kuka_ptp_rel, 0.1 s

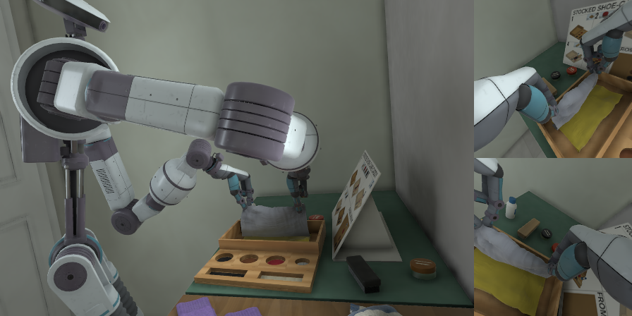R joints 76 54 -89 107 67 -41 10, 629 -143 124, -2 2 -100, 68 74 0, 0, tips 20 47 153, 26 65 155, 9 56 79. L joints 16 12 -39 130 -14 -99 64, 487 -11 135, 10 -24 -97, -92 -39 0, 0, tips 22 -50 152, 25 -69 153, 9 -56 78. Torso joints 560. Base. Camera 72 -1059 475, 36 92 -15, 92 -38 -13

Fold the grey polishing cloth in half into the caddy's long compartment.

R: PTP_REL {A1 0.05, A2 -0.78, A3 0.04, A4 -0.75, A5 0.13, A6 -0.12, A7 -0.03}
L: PTP_REL {A1 0.22, A2 0.41, A3 0.70, A4 -0.39, A5 0.85, A6 0.43, A7 -0.19}
